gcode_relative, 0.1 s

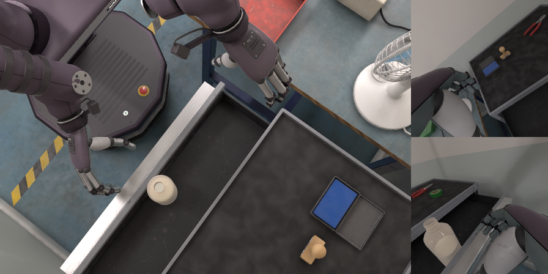R 509 -242 986, 66 23 -71, 29 -96 -4, 90, tips 15 -10 140, 21 95 141, 4 95 140, -13 95 136, -28 98 121. L 639 32 1196, 0 0 -100, -100 0 0, 114, tips 15 24 137, 21 -109 141, 4 -109 141, -13 -110 136, -28 -111 118. Camera 736 -239 2010, -11 16 -98, 80 59 1

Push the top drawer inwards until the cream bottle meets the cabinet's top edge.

T1 G91 G1 X-3.6 Y1.9 Z-11.9 A-1.1 B2.8 C-2.5 S89.6
